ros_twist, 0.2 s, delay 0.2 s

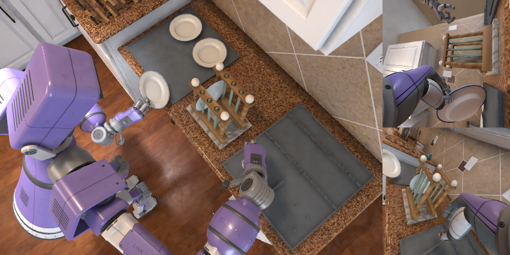R 497 -380 227, 14 10 -98, 79 59 17, 33, tips 15 23 124, 23 71 126, 6 71 125, -10 40 66. L 384 67 145, 88 39 -26, -46 64 -61, 0, tips 16 -39 123, 23 -52 125, 6 -52 125, -10 -42 58. Base. Camera 249 -430 1118, 19 27 -94, 74 -67 -5

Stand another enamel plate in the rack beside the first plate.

right_twist: {linear: {x: 0.000, y: 0.000, z: 0.000}, angular: {x: 0.00, y: 0.00, z: 0.00}}
right_gripper: {position: 0.033}
right_thumb: {thumb_x: 0.000, thumb_y: 0.000, thumb_z: 0.000}
right_index: {index_x: 0.000, index_y: 0.000, index_z: 0.000}
right_middle: {middle_x: 0.000, middle_y: 0.000, middle_z: 0.000}
right_ring: {ring_x: 0.000, ring_y: 0.000, ring_z: 0.000}
left_twist: {linear: {x: -0.049, y: -0.138, z: 0.011}, angular: {x: 0.57, y: -0.09, z: -0.45}}
left_gripper: {position: 0.000}
left_thumb: {thumb_x: 0.001, thumb_y: -0.009, thumb_z: -0.005}
left_index: {index_x: 0.000, index_y: 0.000, index_z: 0.000}
left_middle: {middle_x: 0.000, middle_y: 0.000, middle_z: 0.000}
left_ring: {ring_x: 0.000, ring_y: 0.000, ring_z: 0.000}
cmd_vel: {linear: {x: 0.000, y: 0.000}, angular: {z: 0.00}}
